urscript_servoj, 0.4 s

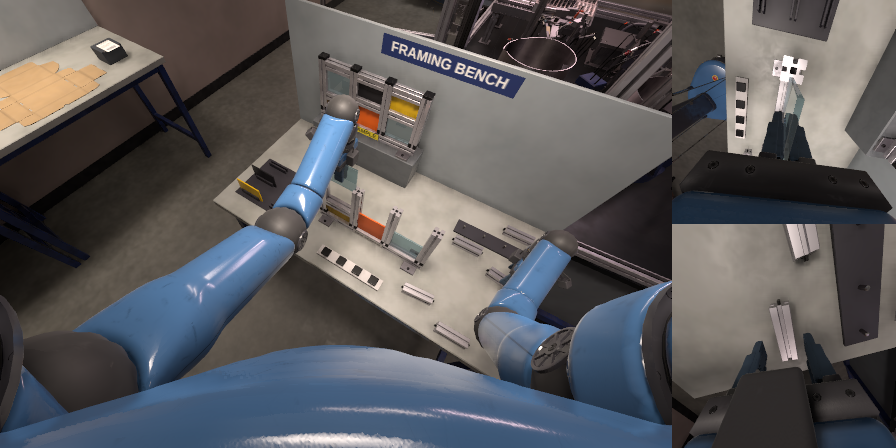R joints 48 19 69 0 -88 -95, 394 -563 62, -1 0 -100, 73 -68 0, 54. L joints -23 47 57 0 -105 -101, 640 -20 265, 0 0 -100, 83 -56 -1, 9. Torso joints 845. Base. Camera 98 0 909, 50 -1 -86, -1 -100 0
servoj([0.8349, 0.3293, 1.2084, -0.0046, -1.5390, -1.6588]) # right
rq_move(108) # right
servoj([-0.4001, 0.8262, 0.9973, -0.0034, -1.8281, -1.7600]) # left
rq_move(232) # left
set_torso([0.845])
set_base([0.000, 0.000, 0.0000])

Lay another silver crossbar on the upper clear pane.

servoj([0.8339, 0.3346, 1.1784, -0.0050, -1.5145, -1.6577]) # right
servoj([-0.4003, 0.8220, 0.9848, -0.0042, -1.8107, -1.7599]) # left
rq_move(254) # left
